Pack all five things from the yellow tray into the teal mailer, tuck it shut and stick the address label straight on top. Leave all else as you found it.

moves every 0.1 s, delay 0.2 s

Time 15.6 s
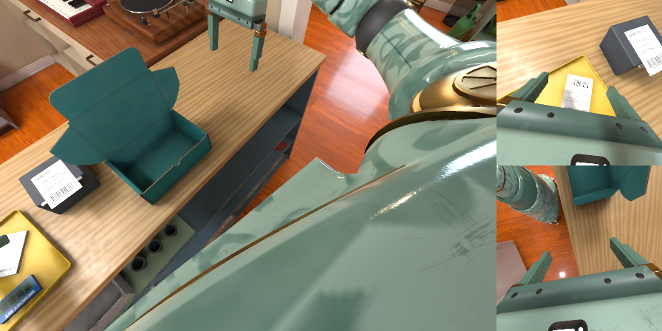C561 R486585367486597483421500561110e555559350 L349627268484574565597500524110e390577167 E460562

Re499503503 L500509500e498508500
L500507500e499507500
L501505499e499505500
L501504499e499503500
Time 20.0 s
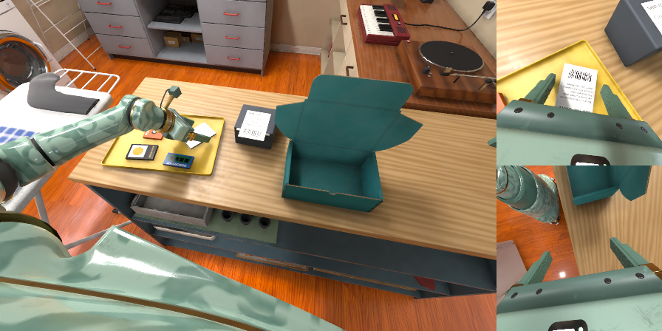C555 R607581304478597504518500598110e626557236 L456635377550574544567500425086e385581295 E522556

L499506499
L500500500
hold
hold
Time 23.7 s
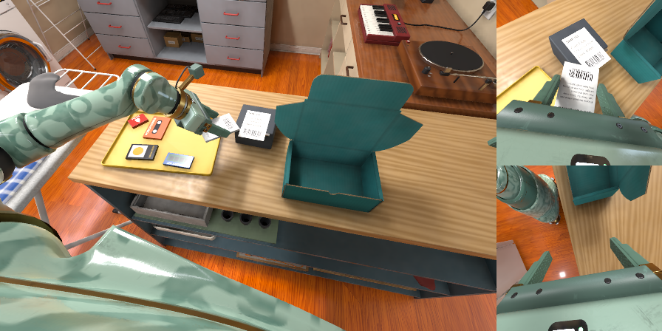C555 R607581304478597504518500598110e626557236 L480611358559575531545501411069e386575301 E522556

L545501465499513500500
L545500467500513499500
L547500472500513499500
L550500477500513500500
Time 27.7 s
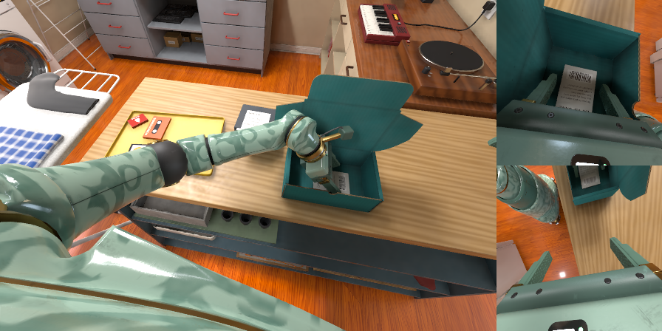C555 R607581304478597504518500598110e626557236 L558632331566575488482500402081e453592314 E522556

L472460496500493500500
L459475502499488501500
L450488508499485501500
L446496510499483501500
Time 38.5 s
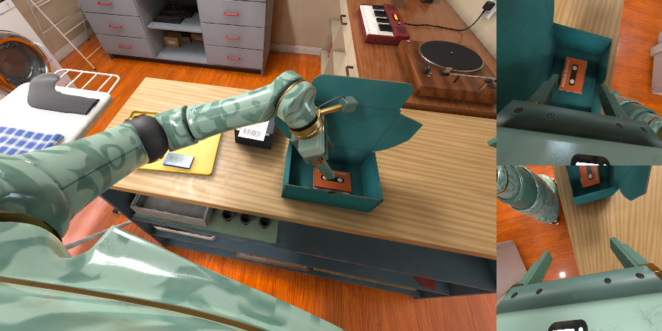C555 R607581304478597504518500598110e626557236 L544612330558581491484501401075e442584322 E522556

L446499510499499499500
L446500509499499499500
L446501510500498499500
L446502510500498499500
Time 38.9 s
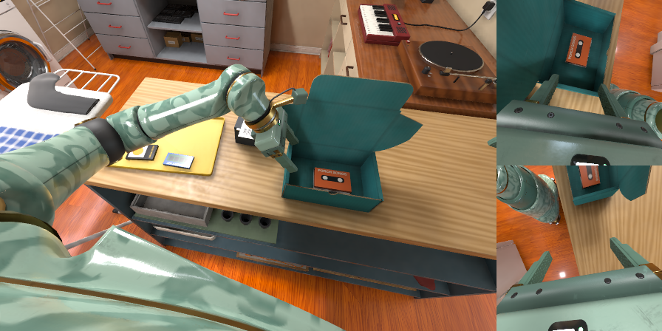C555 R607581304478597504518500598110e626557236 L522611334560580492485501401075e421583319 E522556

L447504510
L447506510499499499500
L447508510e460486476
L447508509500498499500
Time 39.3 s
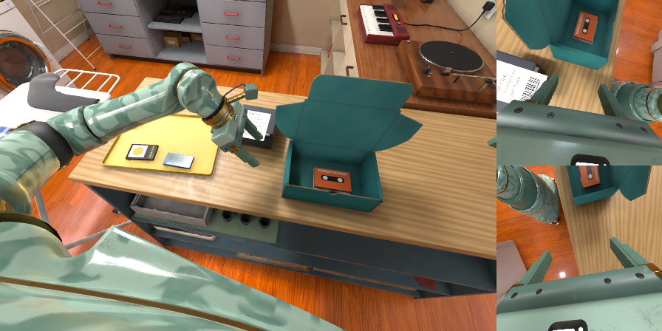C555 R607581304478597504518500598110e626557236 L500612338561579493488501401075e401579312 E522556

L447508509
L448508510500499499500
L448508510499499499500
L448508510499498499500
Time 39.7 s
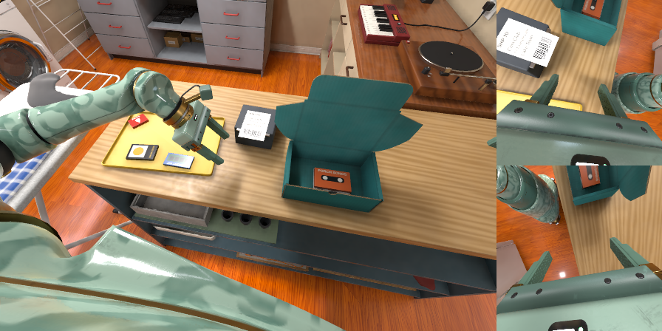C555 R607581304478597504518500598110e626557236 L477615342563578495490501400075e384572302 E522556

L448508509
L448508509500499500500
L448508509500498499500
L448509510
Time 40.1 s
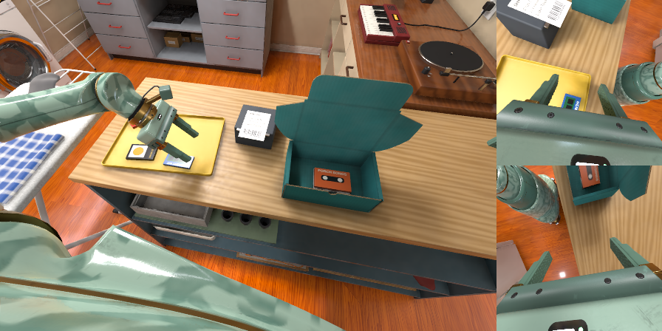C555 R607581304478597504518500598110e626557236 L455619346564577495493500400075e375560294 E522556

L451510509500499499500
L454511508500499499500
L458514507
L464516506499499500500
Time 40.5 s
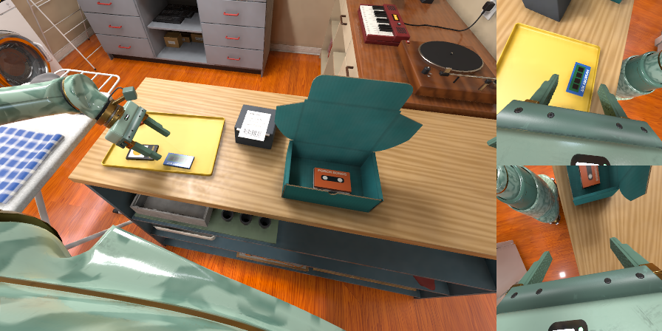C555 R607581304478597504518500598110e626557236 L434623350566575497495501400075e371551291 E522556

L473516504499499500500
L482513503500499500500
L490507501
L497502500
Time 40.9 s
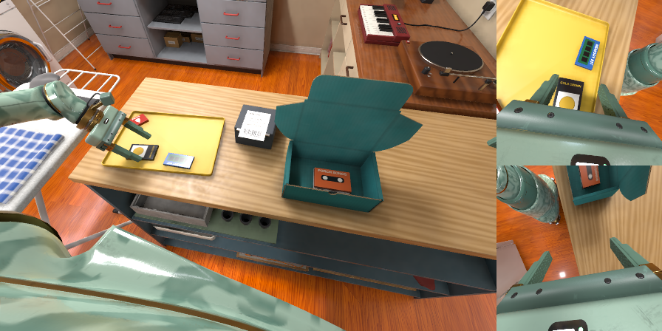C555 R607581304478597504518500598110e626557236 L419629353566575498496500400075e371553291 E522556

hold
hold
hold
L499502505
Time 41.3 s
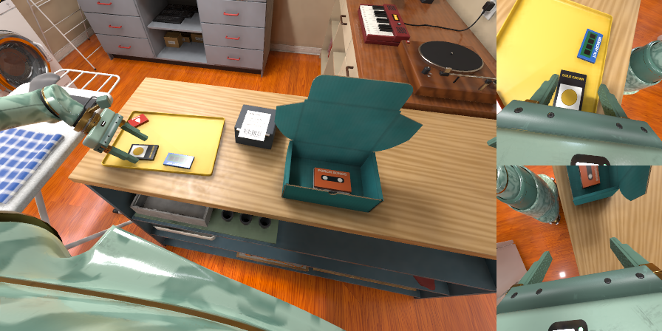C555 R607581304478597504518500598110e626557236 L416631353566575498497500400075e371555291 E522556

L498505510
L498508510
L499510506
L500511501
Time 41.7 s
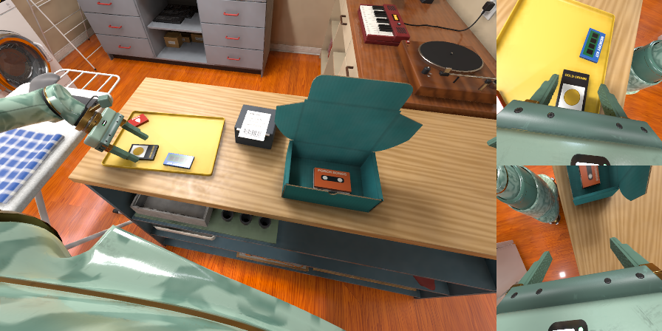C555 R607581304478597504518500598110e626557236 L416632355566575498497500400075e373558292 E522556

L500510499
L500506500
hold
hold
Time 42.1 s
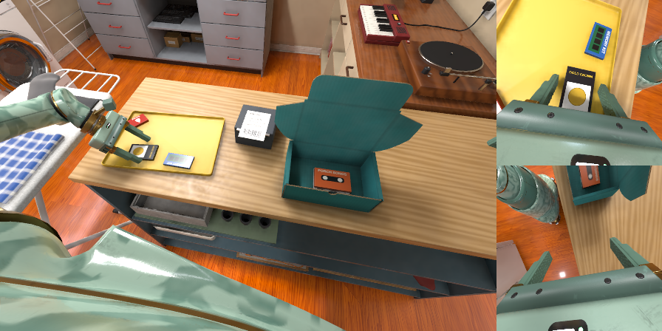C555 R607581304478597504518500598110e626557236 L415636357566575498497500400075e375563293 E522556

L500499499500500500477
hold
hold
hold
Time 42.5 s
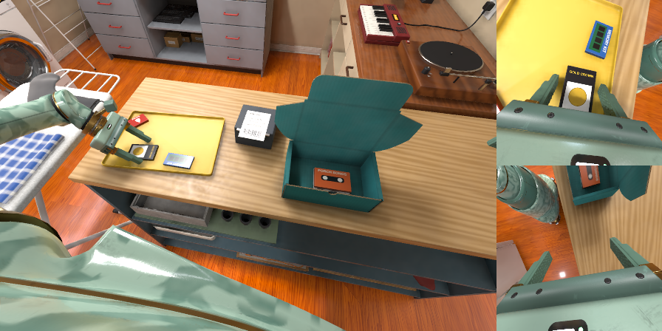C555 R607581304478597504518500598110e626557236 L416637357566575498497500400061e375563293 E522556

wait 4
L500499500
L500492500
L500484500
L500476500
L500472499
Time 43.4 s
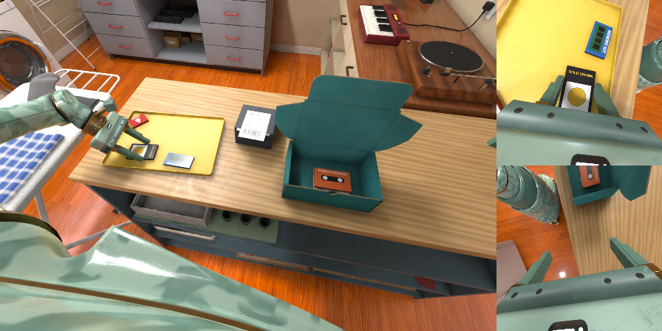C555 R607581304478597504518500598110e626557236 L415635357566575498497500400057e374561292 E522556

L500474499
L500481499
L500490499
L500497500
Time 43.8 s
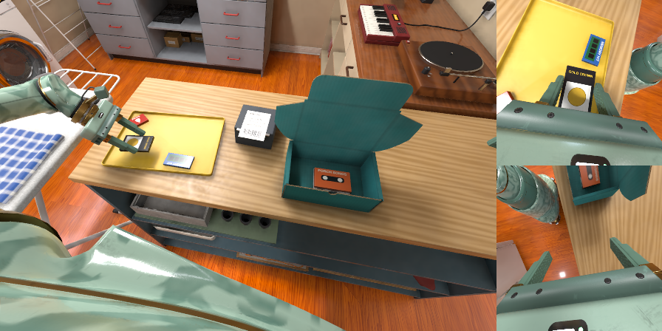C555 R607581304478597504518500598110e626557236 L415625357566575498497500400057e372554292 E522556

hold
hold
L510498497
L521496495500501500500
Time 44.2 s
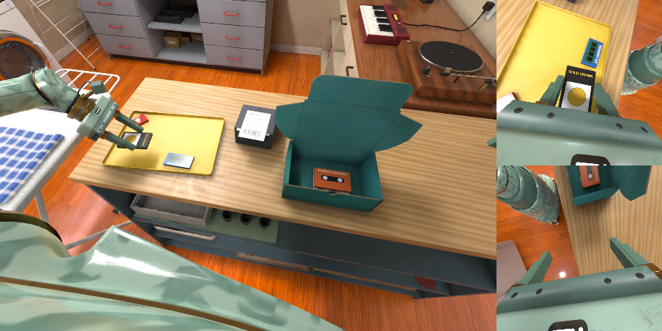C555 R607581304478597504518500598110e626557236 L416623357566575498497500400057e371553292 E522556

L534495492
L544494490500501500500
L551492489500502500500
L553491489
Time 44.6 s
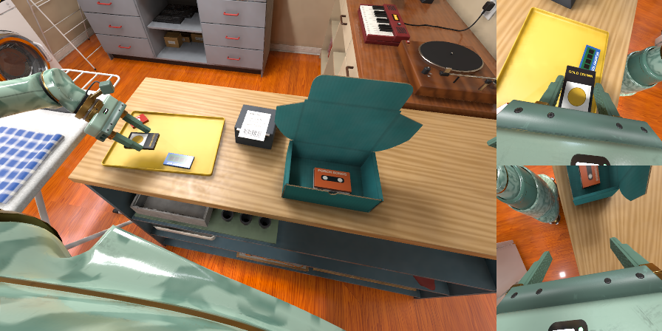C555 R607581304478597504518500598110e626557236 L424622355566575497496500400057e371552292 E522556

L554492488501501499500
L553492488501502499500
L553492488
L553492489
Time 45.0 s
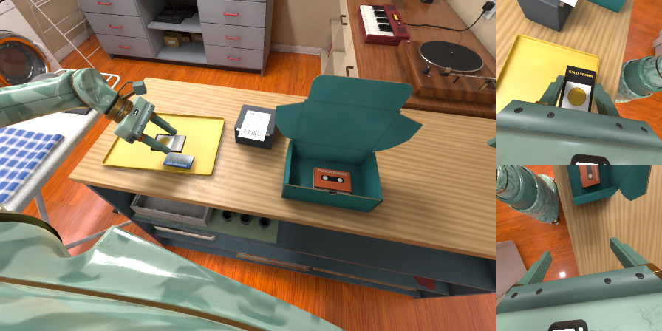C555 R607581304478597504518500598110e626557236 L445619351566575496494500400057e373557293 E522556

L553492488500501499500
L553492488500502499500
L553492488500502500500
L553492489
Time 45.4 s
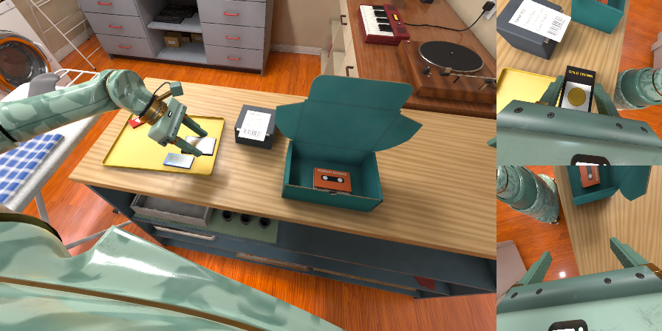C555 R607581304478597504518500598110e626557236 L468616346566575495491500400057e380567299 E522556

L553492488500501500500
L553492488500502499500
L553493488
L553495488500502500500
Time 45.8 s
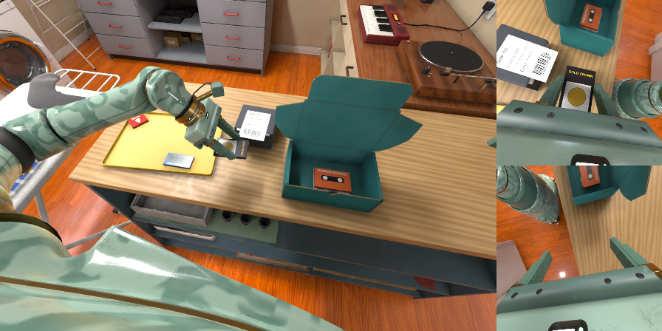C555 R607581304478597504518500598110e626557236 L491613341566575493489500401057e393577307 E522556

L553497488
L553498488500501500500
L553499488500501499500
L553499488501502499500e549510508
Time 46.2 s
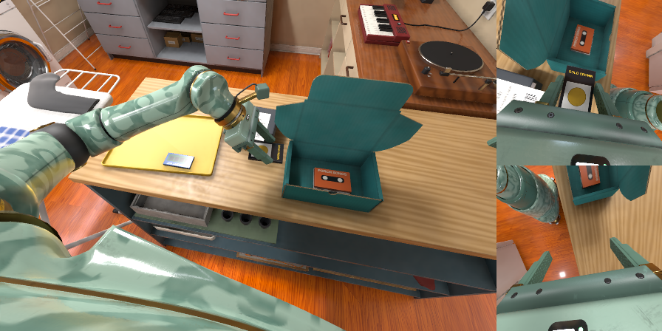C555 R607581304478597504518500598110e626557236 L513611337565575491486500401057e411583316 E522556

L553500488e550508505
L553501488500501500500e550505503
L550507491500501500500
L545514494500501499500
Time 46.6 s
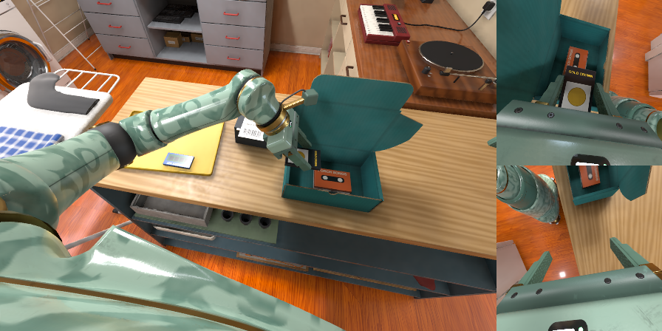C555 R607581304478597504518500598110e626557236 L536611332565575489484500401057e431586320 E522556

L534525499
L523534503
L512535504501500500500
L505530503
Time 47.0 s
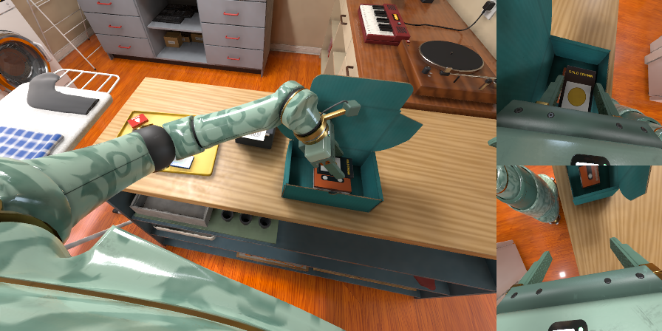C555 R607581304478597504518500598110e626557236 L555616329565575488482500402057e449588319 E522556

L500525502
L499520501
L499512500
L499504499500500500512
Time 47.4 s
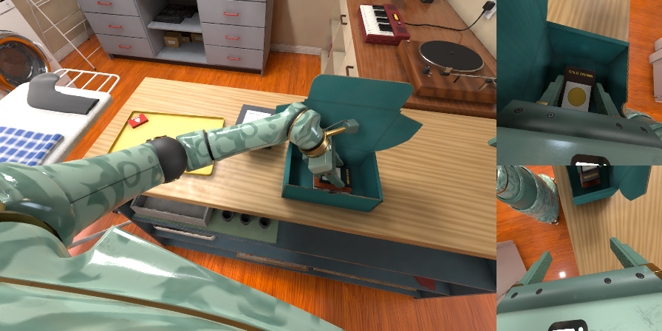C555 R607581304478597504518500598110e626557236 L559629331565575489482501402057e454591315 E522556

hold
hold
hold
L500489500
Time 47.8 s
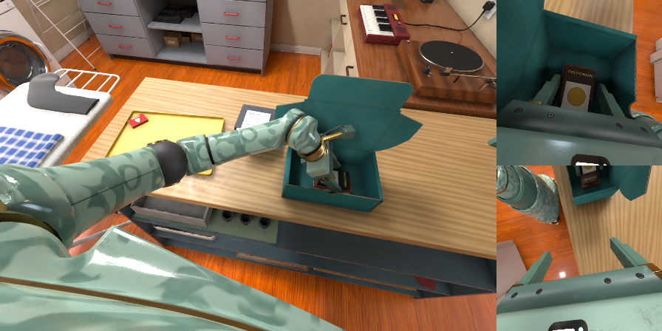C555 R607581304478597504518500598110e626557236 L558632331565575489482500402069e454592314 E522556

L499477500
L496464497e495491509
L490458493500500500487
L475461496
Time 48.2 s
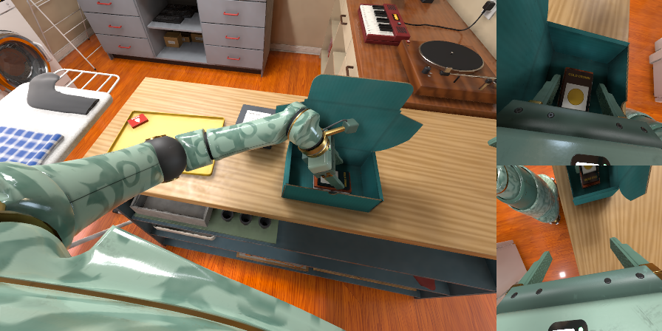C555 R607581304478597504518500598110e626557236 L558626331565575489482501402069e453591315 E522556

L461471500
L450484505499500500500
L446493508
L445498509
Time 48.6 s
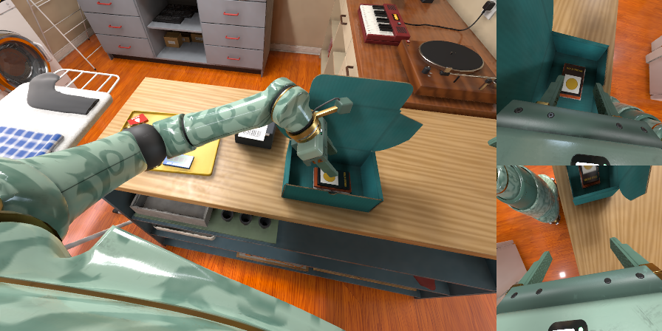C555 R607581304478597504518500598110e626557236 L546612330565575489482501402056e443587320 E522556

L445499509e450496492
L445499509e451495489
L445500509
L444502509
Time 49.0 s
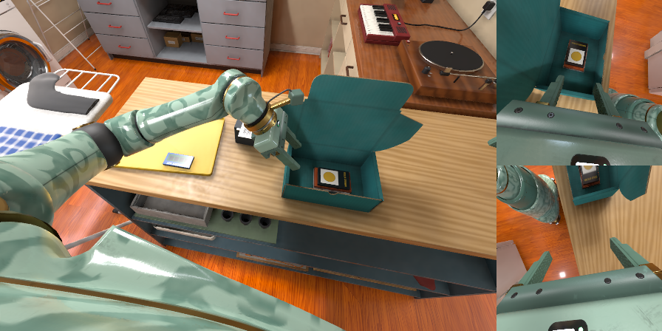C555 R607581304478597504518500598110e626557236 L524611333566575489483501402056e422585318 E522556

L444504509
L445508509
L446511509
L446512509
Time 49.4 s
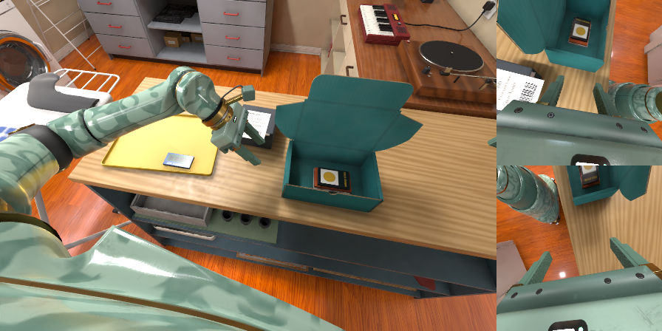C555 R607581304478597504518500598110e626557236 L501612337566575489483501402056e402581312 E522556

L447513509
L447513509
L447513509
L448513509
